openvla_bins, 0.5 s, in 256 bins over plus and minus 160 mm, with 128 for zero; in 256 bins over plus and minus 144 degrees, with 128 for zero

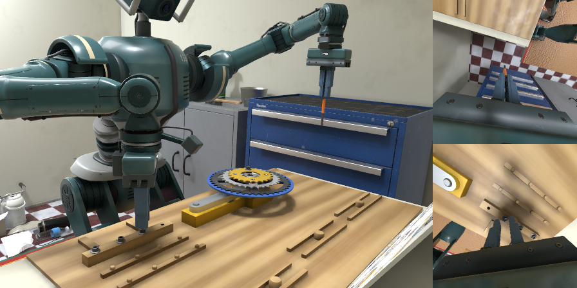R -125 124 621, -3 97 23, 10 23 -97, 19. L 309 -147 1046, -4 97 23, -76 -18 62, 4. Base. Camera 321, 4 -97 -23

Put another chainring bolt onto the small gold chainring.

127 133 129 128 128 128 44 128 128 128 128 128 128 1 128 128 128
